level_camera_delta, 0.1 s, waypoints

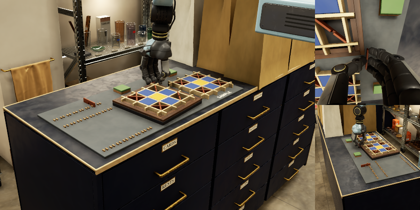R 6 534 1390, -6 100 6, -69 -8 72, 0, tips 0 -14 176, 30 11 178, 0 10 178, -30 9 178. Base. Camera 574, 1 42 91, 100 -2 0

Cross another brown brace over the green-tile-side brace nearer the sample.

R499486500500499499501t500522489i500489495m500491495r500488495 B500500500
